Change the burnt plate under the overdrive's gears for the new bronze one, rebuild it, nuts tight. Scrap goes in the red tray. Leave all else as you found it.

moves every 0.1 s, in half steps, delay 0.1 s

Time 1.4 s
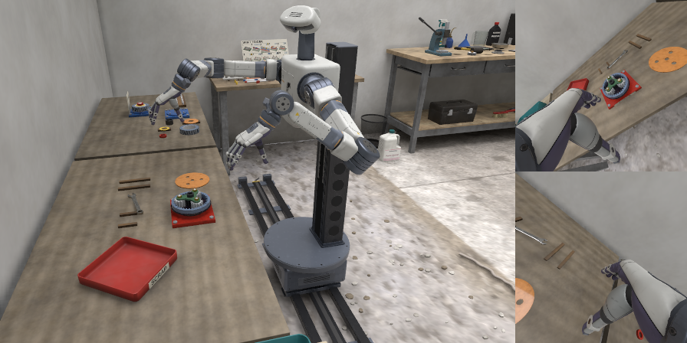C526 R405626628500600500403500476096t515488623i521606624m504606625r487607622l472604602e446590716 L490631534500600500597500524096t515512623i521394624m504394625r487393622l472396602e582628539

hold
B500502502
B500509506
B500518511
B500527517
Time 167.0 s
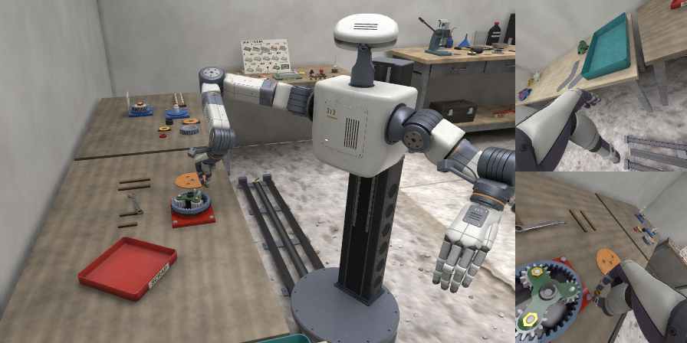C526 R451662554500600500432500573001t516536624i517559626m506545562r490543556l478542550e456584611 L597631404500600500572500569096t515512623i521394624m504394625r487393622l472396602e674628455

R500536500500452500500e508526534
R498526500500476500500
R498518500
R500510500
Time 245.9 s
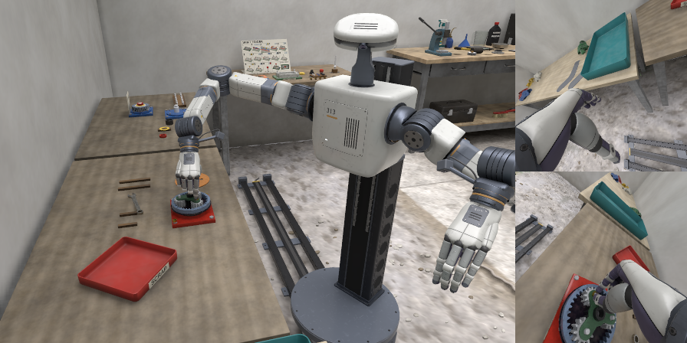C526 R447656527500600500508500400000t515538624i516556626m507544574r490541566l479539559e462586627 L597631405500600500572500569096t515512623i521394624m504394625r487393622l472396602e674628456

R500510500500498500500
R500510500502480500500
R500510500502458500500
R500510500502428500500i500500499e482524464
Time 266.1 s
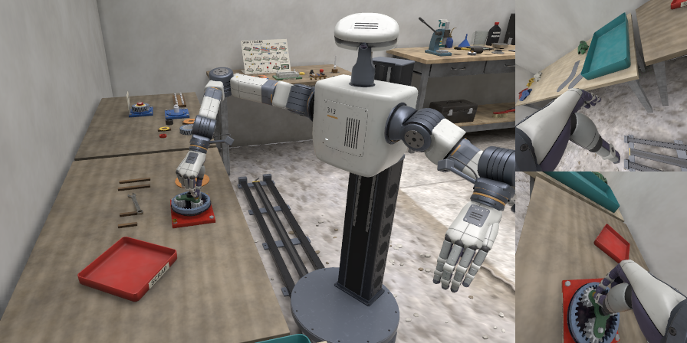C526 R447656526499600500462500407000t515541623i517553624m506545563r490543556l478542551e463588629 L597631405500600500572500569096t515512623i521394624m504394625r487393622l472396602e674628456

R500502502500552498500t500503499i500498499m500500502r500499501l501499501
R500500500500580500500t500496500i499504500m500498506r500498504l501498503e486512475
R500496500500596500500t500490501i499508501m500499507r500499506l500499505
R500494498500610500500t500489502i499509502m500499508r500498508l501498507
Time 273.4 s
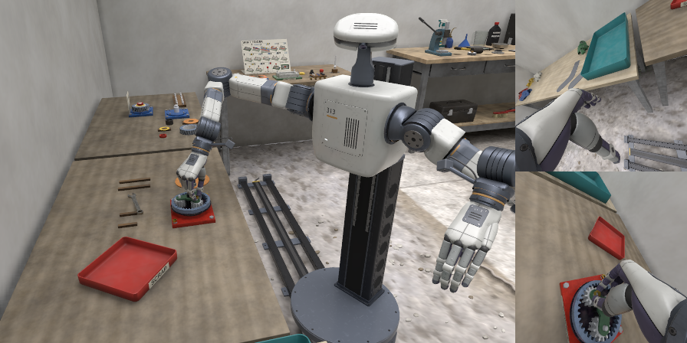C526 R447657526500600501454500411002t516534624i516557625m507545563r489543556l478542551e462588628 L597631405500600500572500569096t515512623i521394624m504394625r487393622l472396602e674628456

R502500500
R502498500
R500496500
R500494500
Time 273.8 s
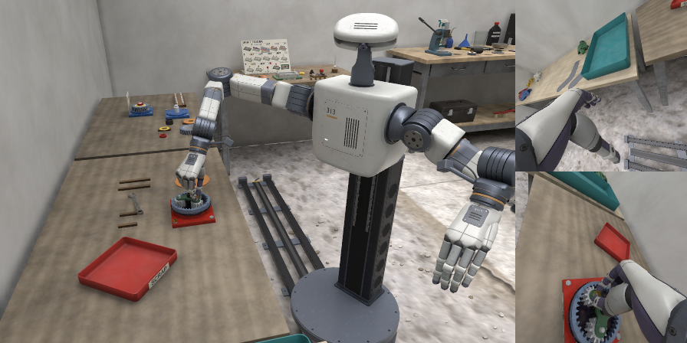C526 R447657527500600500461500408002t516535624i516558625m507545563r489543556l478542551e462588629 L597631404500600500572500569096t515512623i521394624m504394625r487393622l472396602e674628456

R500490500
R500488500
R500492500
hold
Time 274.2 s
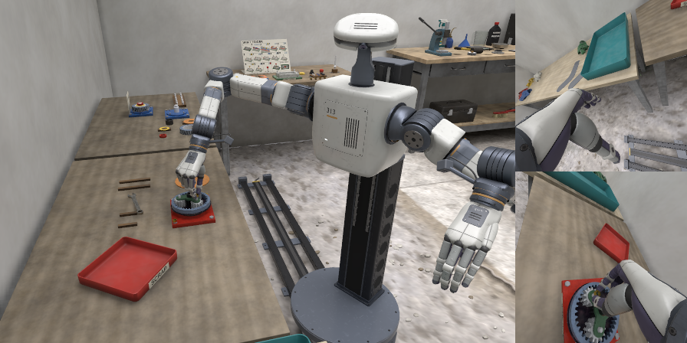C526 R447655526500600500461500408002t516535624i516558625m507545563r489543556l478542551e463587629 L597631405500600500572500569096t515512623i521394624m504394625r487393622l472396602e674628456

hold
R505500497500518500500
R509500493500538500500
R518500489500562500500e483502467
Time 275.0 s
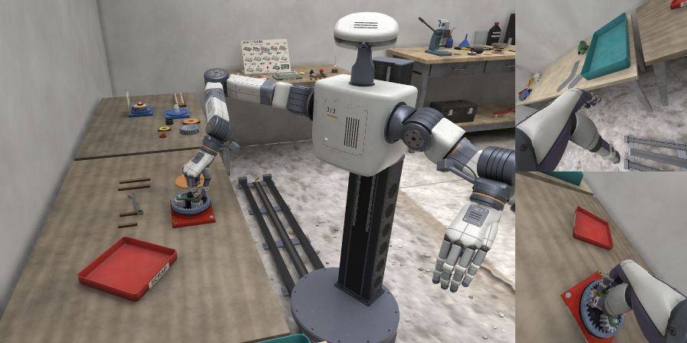C526 R451655524500600500419501441002t516535624i516558625m507545563r489543556l478542551e458587619 L597631405500600500572500569096t515512623i521394624m504394625r487393622l472396602e674628456

R525502484500600500500e478484366
R523504486500602500500e486482370
R520504487502600500500t501512496e494492379
R520508489502602498500e503488385
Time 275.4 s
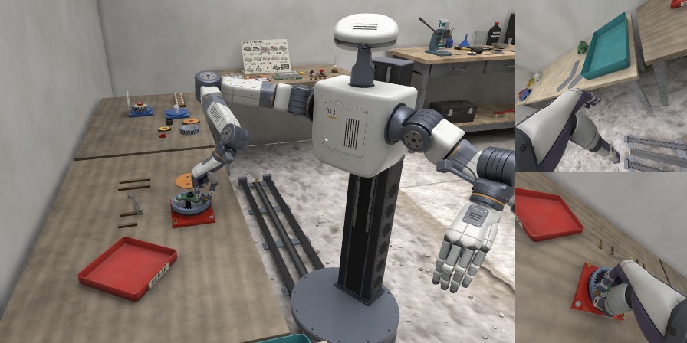C526 R456655521500600499400500506002t516535624i516558625m507545563r489543556l478542551e453584595 L597631405500600500572500569096t515512623i521394624m504394625r487393622l472396602e674628455

R518512491502600498500e514468393
R512514492502602500500e518466408
R509514493502602500500e519474422
R507520495500602500500e511500447
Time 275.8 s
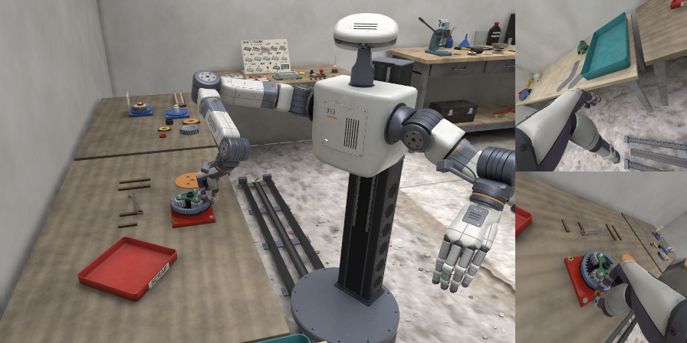C526 R459657519500600500427500568002t516535624i516558625m507545563r489543556l478542551e455580574 L597631405500600500572500569096t515512623i521394624m504394625r487393622l472396602e674628455

R505522497500600500500e506516465
R502528500500598500500
R500530500500598500500
R500530500498598500500
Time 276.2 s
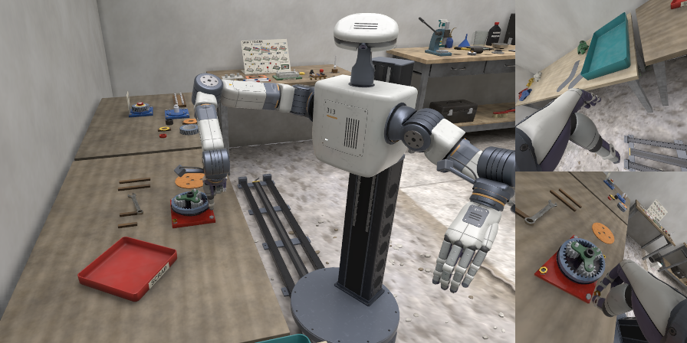C526 R460661518500600500488500599002t516535624i516558625m507545563r489543556l478542551e456582566 L597631405500600500572500569096t515512623i521394624m504394625r487393622l472396602e674628456

R500528500498598500500
R498524502500580500500
R500522502500558500500
R500518500500530500500
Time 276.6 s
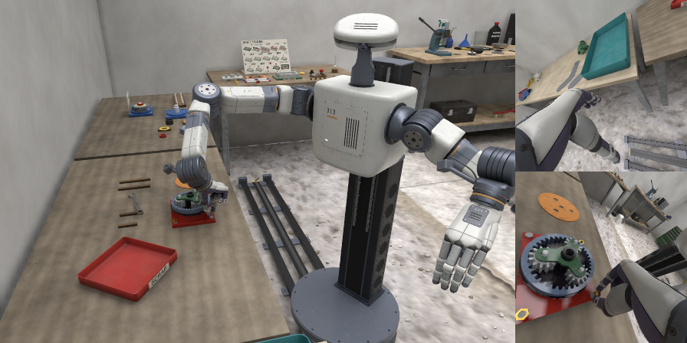C526 R460667518500600500550500587002t516535624i516558625m507545563r489543556l478542551e455589568 L597631405500600500572500569096t515512623i521394624m504394625r487393622l472396602e674628456

R500516500
R500510500498502500500
R500506500
hold
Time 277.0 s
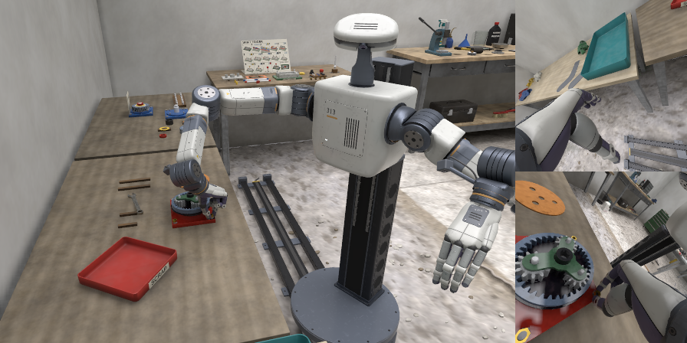C526 R460670518500600500561500579002t516535624i516558625m507545563r489543556l478542551e454592569 L597631404500600500572500569096t515512623i521394624m504394625r487393622l472396602e674628456

hold
hold
Rt501507498i501494498
Rt500501500i500499500
Rt500498500i500502500
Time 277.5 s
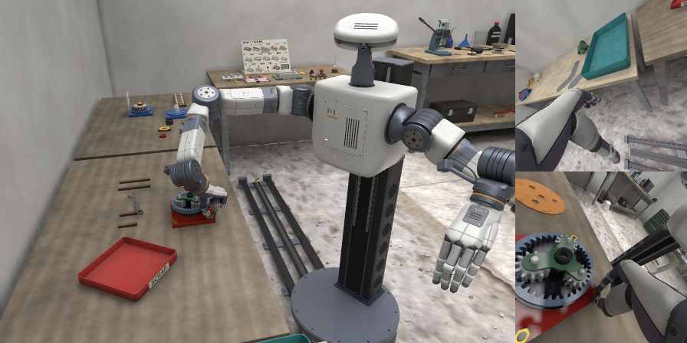C526 R460670518500600500561500579002t516535624i516558625m507545563r489543556l478542551e454592570 L597631405500600500572500569096t515512623i521394624m504394625r487393622l472396602e674628456

Rt500496500i500504500
Rt500496500
Rt500498500
Ri499502500m500500502r500499501l500499501
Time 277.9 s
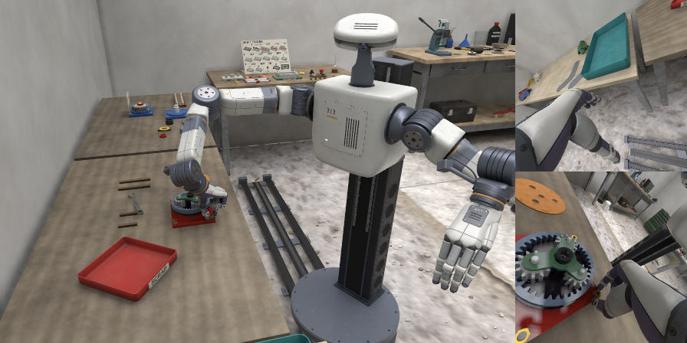C526 R460670518500600500561500579008t515530624i516562626m507545563r489543556l478542551e454592570 L597631405500600500572500569096t515512623i521394624m504394625r487393622l472396602e674628456

Rm500500504r500499502l500500503
Rt500499500m500500505r500498506l500499504
Ri500501500m500497505r500499504l501498506
R500496500m499498505r500499506
R500488500m499500505r500499505l501500502
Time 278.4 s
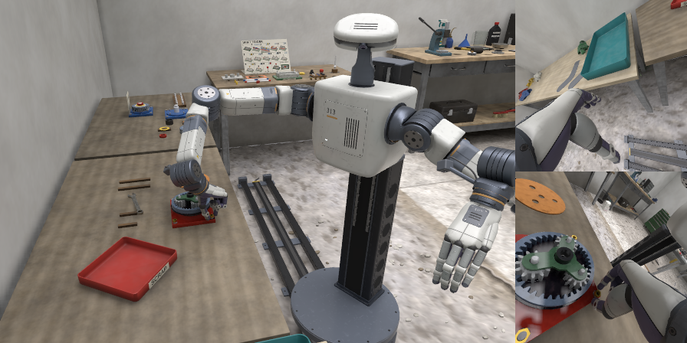C526 R460670518500600500561500579009t515530624i515564626m507544568r490541560l478541555e454592570 L597631405500600500572500569096t515512623i521394624m504394625r487393622l472396602e674628456

R500472500r500499503l501500502
R500452500m500500502r500500502
R500438500m500500502e501464506
R500434500l500499501
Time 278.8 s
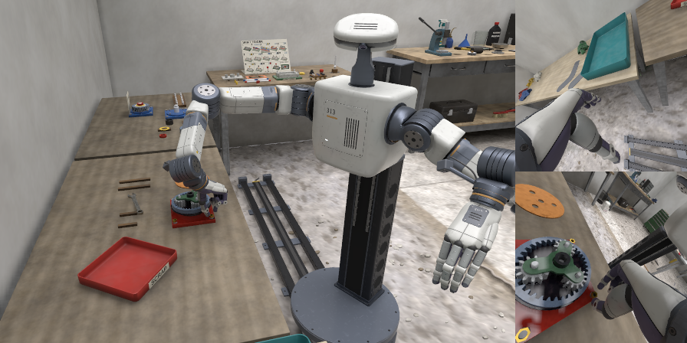C526 R460665518500600500561500579009t515530624i516565626m506543573r490540565l479540559e454589571 L597631404500600500572500569096t515512623i521394624m504394625r487393622l472396602e674628456

R500440500
R500456500
R500476500
R500490500
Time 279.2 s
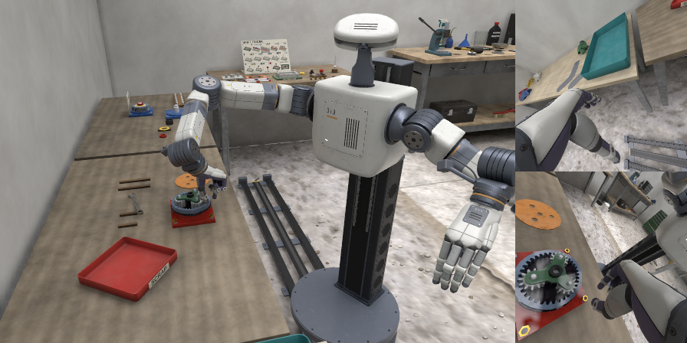C526 R460654518500600499561501579009t515529624i516565626m506543574r490541566l478539560e455583572 L597631405500600500572500569096t515512623i521394624m504394625r487393622l472396602e674628455

hold
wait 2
Rt499499500i499501500
Rt499491502i500511502m500502507
Rt499477502i502524502m499511531
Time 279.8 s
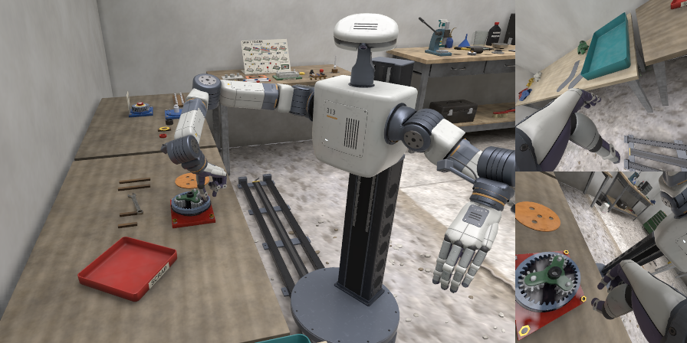C526 R460652518500600500561500579010t515529624i515565626m506543574r490541566l478539560e455583572 L597631405500600500572500569096t515512623i521394624m504394625r487393622l472396602e674628455

Rt500468500i506532500m497540547
Rt501468497i506527497m500558539
Ri506518496m501545518
Rm502526503
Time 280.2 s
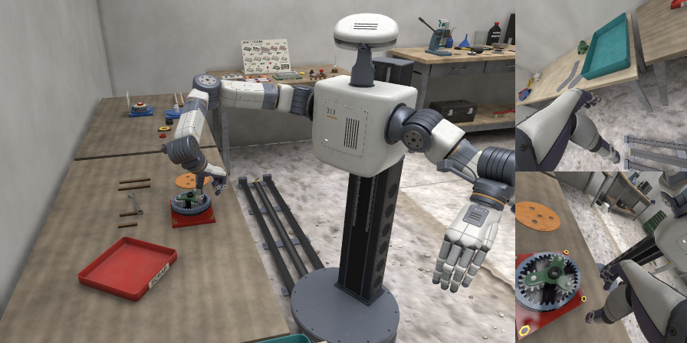C526 R460652518500600500561500579075t515498625i520598627m504579622r490541566l478539560e455583572 L597631405500600500572500569096t515512623i521394624m504394625r487393622l472396602e674628455

Ri502506498m501511500
hold
hold
hold
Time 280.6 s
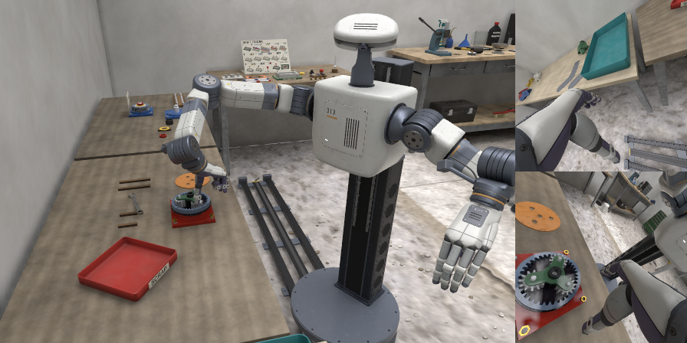C526 R460652518500600500561500579096t515488623i523603625m506607625r490541566l478539560e455583572 L597631405500600500572500569096t515512623i521394624m504394625r487393622l472396602e674628455

R498498502500494500500t500510501i501495500m500494500
R495498503502488500500t500517501i501489500m500488500
R488498508500474500500t500516501m500488500
R484498511500460500500t499513500i500495498m500488500
R479498517500448500500t499514500i500492499m500488500e503484496
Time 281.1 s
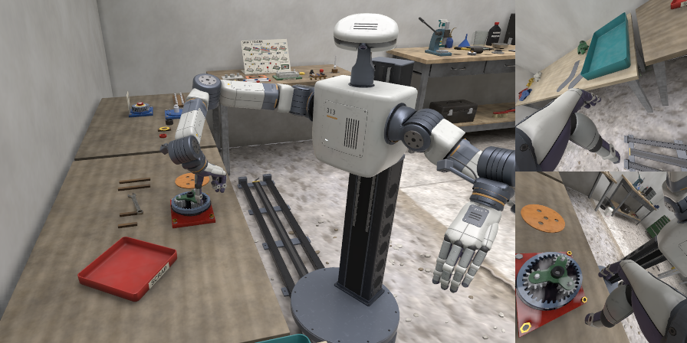C526 R459652519500600500554500584076t516503624i524592626m506596625r490541566l478539560e455582572 L597631405500600500572500569096t515512623i521394624m504394625r487393622l472396602e674628455

R477498516500444500500t500514500i500488500m500488500e507466495
R477498518500442500500t500512500i500487500m500488500e506468501
R477498518500440500500t500509500i500488500m500488500e503478509
R476498520502440500500t500501500i500489500m500489500
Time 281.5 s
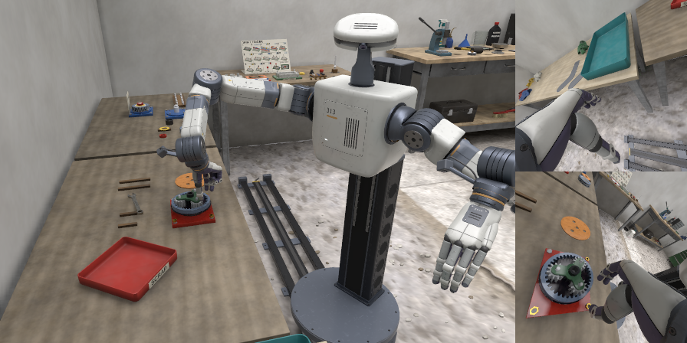C526 R455652522500600500520500598047t515519624i524581625m506581625r490541566l478539560e456578572 L597631405500600500572500569096t515512623i521394624m504394625r487393622l472396602e674628456

R475498518500440500500t500501500i500495500m500495500
R477500518500440500500t500499500i499500500m500499500
R477498518500440500500t501505499i499499499m500498499r500500499l501500499
R477498518502442500500t500502500i500498500m500498500r500500501l501500500
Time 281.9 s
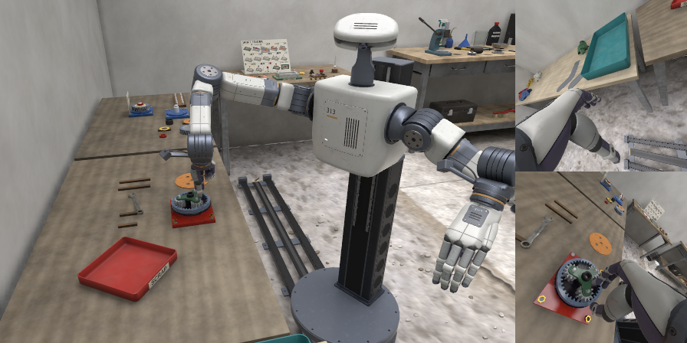C526 R450652526500600500478500598035t515522624i524572625m506572625r490541566l478539560e455575577 L597631405500600500572500569096t515512623i521394624m504394625r487393622l472396602e674628456

R477498518500442502500t500503500m500498500r501500500
R477500518500442500500t500507499i500496500m500496499r500500498l500501498
R476500520500442500500t500502500i500499500m500499500r500499500l500501500
R479500519500444500500t500498500m500501500r500500501l500500501
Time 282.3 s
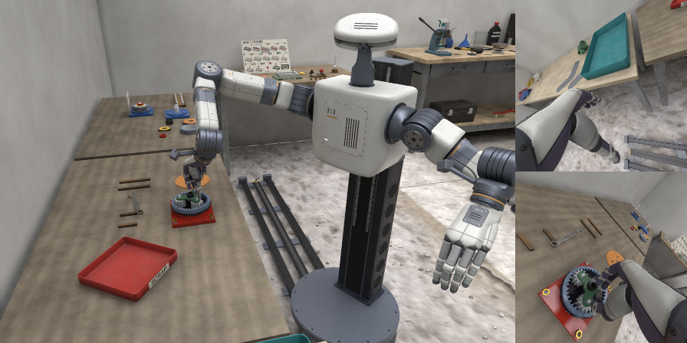C526 R445651530500600500442500581028t515526624i524569625m506569625r490541565l479539559e455574585 L597631404500600500572500569096t515512623i521394624m504394625r487393622l472396602e674628456

R481502515500450500500
R488506510500468500500i500501500
R493508503500486500500
R498508500500496500500
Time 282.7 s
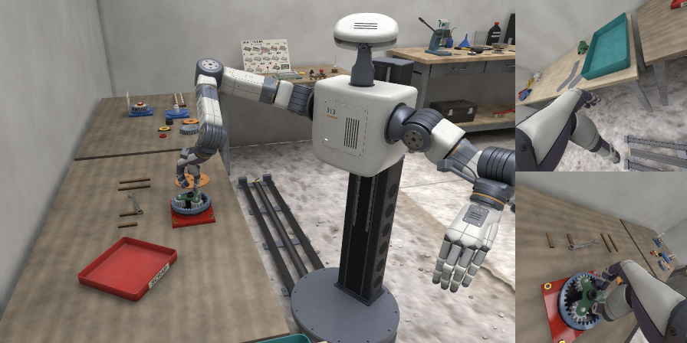C526 R442652533500600500419500558030t515524624i524569625m506570625r490540566l479539560e455574594 L597631405500600500572500569096t515512623i521394624m504394625r487393622l472396602e674628456

hold
hold
hold
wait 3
R500510502
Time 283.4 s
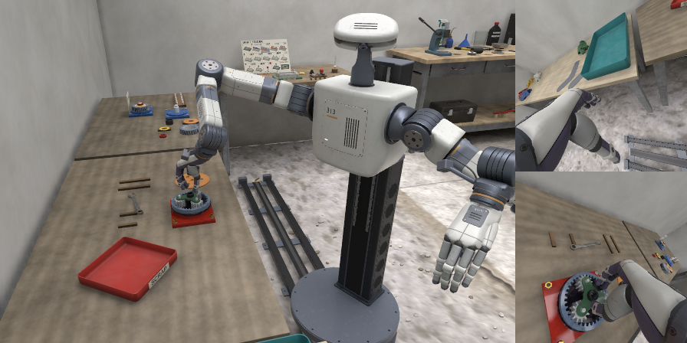C526 R441653533500600500418500557031t515524624i524570625m506570625r490540566l479539560e455574595 L597631405500600500572500569096t515512623i521394624m504394625r487393622l472396602e674628456

R502520502
R502528502
R500526500
R500518500
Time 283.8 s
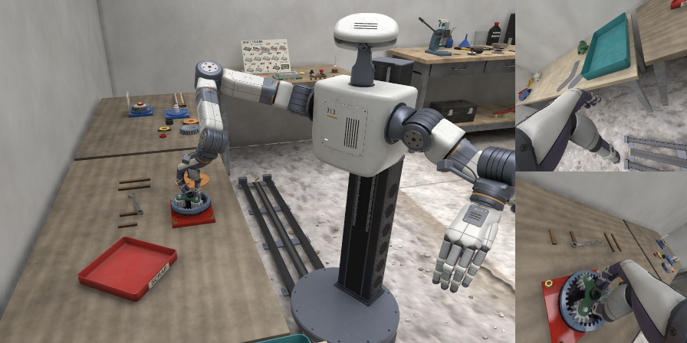C526 R441657533500600500418500557031t515524624i524570625m506570625r490540566l479539560e454576594 L597631405500600500572500569096t515512623i521394624m504394625r487393622l472396602e674628456

R500506500
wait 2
Rt500504500i500496500m500496500
hold
Ri500496500m500496500
